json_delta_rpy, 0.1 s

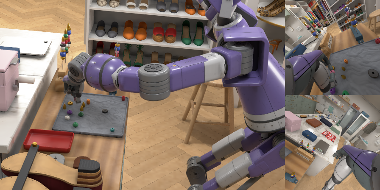R 517 -324 420, 0 0 -100, 100 0 0, 96, tips 15 -12 123, 21 106 124, 4 106 125, -13 107 122. L 623 111 39, 2 -2 -100, -45 89 -2, 2, tips 18 -34 106, 18 -58 108, 6 -44 68, -10 -41 60. Base. Camera 343 1640 879, 2 -89 -46, -99 -7 9

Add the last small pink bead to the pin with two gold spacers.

{"left": {"position": {"x": -10.2, "y": -15.4, "z": 12.4}, "rotation": {"roll": 0.1, "pitch": -0.1, "yaw": 1.8}, "grip": 0.00, "middle": {"middle_x": 0.0, "middle_y": 0.0, "middle_z": -1.0}}}
